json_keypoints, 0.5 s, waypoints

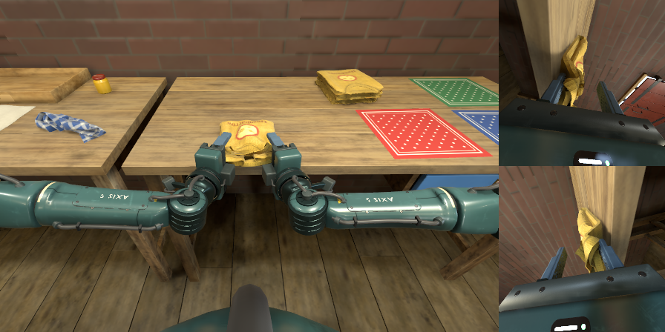R 545 -53 867, 97 21 -12, -11 -3 -99, 60. L 543 56 869, 97 -23 -12, 12 -1 99, 60. Base. Head 0 42. Camera 113 0 1202, 74 0 -67, 0 -100 0
{"right": {"points": [428.3, -78.2, 881.3, 549.4, -52.2, 906.7, 540.3, -54.6, 827.7]}, "left": {"points": [427.2, 83.3, 883.2, 547.9, 55.4, 908.5, 538.4, 56.5, 829.2]}, "base": [0.0, 0.0, 0.000], "head": [0.001, 0.733]}

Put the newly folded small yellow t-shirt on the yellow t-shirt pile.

{"right": {"points": [434.9, -78.1, 880.0, 556.0, -52.0, 905.2, 546.9, -54.4, 826.3]}, "left": {"points": [433.2, 82.9, 882.6, 554.0, 55.0, 907.7, 544.3, 56.2, 828.5]}, "head": [0.001, 0.736]}
